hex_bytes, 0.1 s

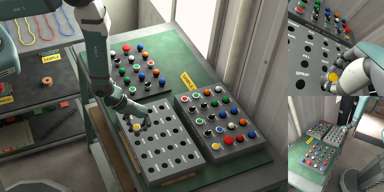R -1 1145 948, 0 100 0, 100 0 -9, 22, tips 15 27 124, 21 64 125, 4 65 126. Camera 1276, 2 72 69, 100 -2 0

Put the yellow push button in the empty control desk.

6F98987FC805804884EC4800800800800800800800800800
